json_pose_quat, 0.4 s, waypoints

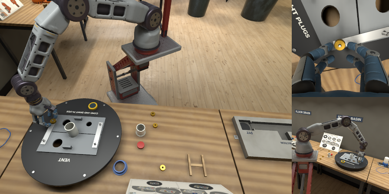R 304 -671 93, 0 -1 -100, 67 -74 0, 33, tips 18 -25 147, 18 25 147, -18 23 146, -18 -23 146. Base. Camera 968 -509 836, -55 36 -75, 52 85 3
{"arm": {"position": [0.304, -0.671, 0.093], "rotation": [0.003, 0.933, 0.359, -0.002], "gripper": 0.033, "thumb": [0.018, -0.025, 0.147], "index": [0.018, 0.025, 0.147], "middle": [-0.018, 0.023, 0.146], "ring": [-0.018, -0.023, 0.146]}, "base": [0.000, 0.000, 0.000]}

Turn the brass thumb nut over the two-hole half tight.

{"arm": {"position": [0.317, -0.677, 0.089], "rotation": [-0.001, 0.710, 0.705, -0.003], "gripper": 0.028, "thumb": [0.019, -0.021, 0.147], "index": [0.018, 0.020, 0.146], "middle": [-0.018, 0.021, 0.146], "ring": [-0.018, -0.021, 0.146]}}
